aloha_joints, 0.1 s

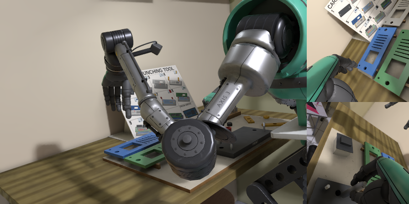R joints 20 20 -43 136 39 -90 -9, 291 42 903, 1 4 -100, 28 96 4, 6, tips 15 36 124, 23 57 125, 6 57 125, -10 42 56, -22 42 51. L joints 9 47 24 126 70 -97 -10, 407 333 1006, 0 1 -100, -87 50 1, 96, tips 15 12 123, 21 -106 124, 4 -106 125, -13 -107 122, -28 -104 102. Torso joints 258. Base. Camera -255 831 1178, 72 -67 -18, -69 -72 -9
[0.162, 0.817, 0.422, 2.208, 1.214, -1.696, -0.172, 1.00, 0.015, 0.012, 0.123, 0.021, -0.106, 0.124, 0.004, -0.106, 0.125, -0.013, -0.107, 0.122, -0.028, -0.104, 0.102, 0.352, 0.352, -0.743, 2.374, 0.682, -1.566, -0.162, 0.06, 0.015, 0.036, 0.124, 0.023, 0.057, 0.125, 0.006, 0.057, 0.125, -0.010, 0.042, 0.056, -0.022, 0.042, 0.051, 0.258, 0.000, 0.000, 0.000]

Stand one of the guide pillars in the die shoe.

[0.162, 0.816, 0.422, 2.208, 1.214, -1.696, -0.171, 1.00, 0.015, 0.012, 0.123, 0.021, -0.106, 0.124, 0.004, -0.106, 0.125, -0.013, -0.107, 0.122, -0.028, -0.104, 0.102, 0.356, 0.341, -0.774, 2.375, 0.672, -1.569, -0.165, 0.00, 0.017, 0.052, 0.119, 0.022, 0.049, 0.122, 0.005, 0.050, 0.122, -0.011, 0.042, 0.056, -0.022, 0.042, 0.051, 0.258, 0.000, 0.000, 0.000]
